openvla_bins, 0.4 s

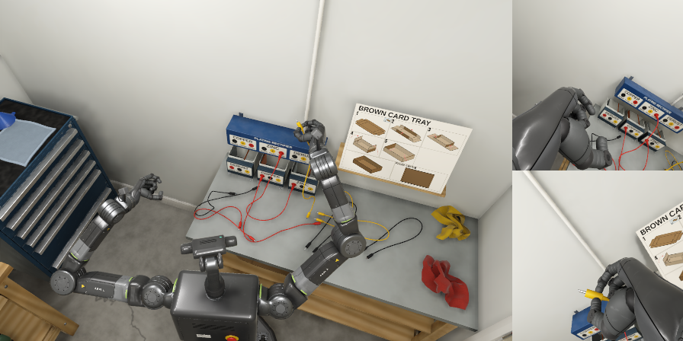R 148 -149 1298, -65 -35 67, 72 -55 41, 2, tips 18 34 106, 20 56 107, 7 45 63, -10 43 55, -22 42 50. L -365 67 1481, 87 5 49, 27 77 -57, 24, tips 17 -20 106, 16 -75 108, 6 -43 74, -10 -40 66, -21 -39 60. Base. Camera 1602, -1 -59 -81

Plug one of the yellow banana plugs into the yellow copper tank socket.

75 176 166 113 151 144 1 128 133 125 129 124 125 128 128 128 128 128 128 128 128 128 128 128 128 128 128 128 64 128 128 128 128 128 128 128 128 128 128 128 128 128 128 128 128 128 128
